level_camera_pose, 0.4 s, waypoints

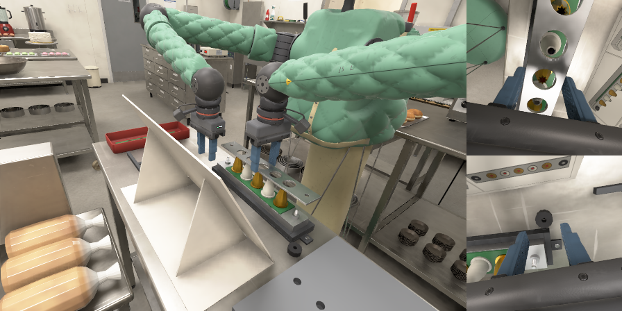R -57 356 666, 0 100 0, -66 0 75, 44. L 102 317 554, 0 100 0, -81 0 -58, 52. Camera 1273, 3 47 88, 100 -7 0
R486589417500600500434500575044 L526579388500600500419500442052

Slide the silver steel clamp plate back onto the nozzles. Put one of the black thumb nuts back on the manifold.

R486589416 L524587391500600500419500442042
